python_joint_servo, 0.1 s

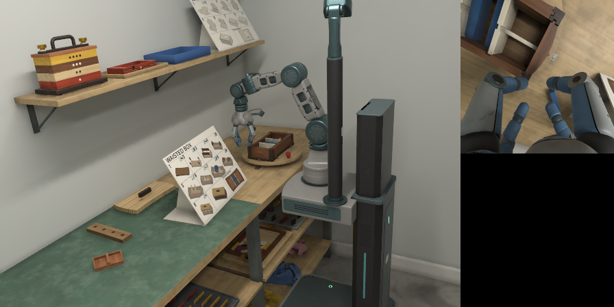R joints 72 -75 18 94 4 68 -75, 506 -152 134, 0 -3 -100, 28 96 -3, 51, tips 0 -35 157, 35 0 158, 0 35 158, -35 0 158. Torso joints 579. Base. Camera -528 1539 817, 52 -78 -35, -85 -52 -9
arm.servo_j([1.255, -1.304, 0.317, 1.636, 0.076, 1.189, -1.307])
arm.gripper.move(0.051)
arm.move_thumb(0.000, -0.035, 0.157)
arm.move_index(0.035, 0.000, 0.158)
arm.move_middle(0.000, 0.035, 0.158)
arm.move_ring(-0.035, 0.000, 0.158)
torso.move(0.579)
base.move(0.000, 0.000, 0.000)

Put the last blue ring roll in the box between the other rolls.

arm.servo_j([1.210, -1.343, 0.411, 1.558, 0.028, 1.170, -1.370])
torso.move(0.577)
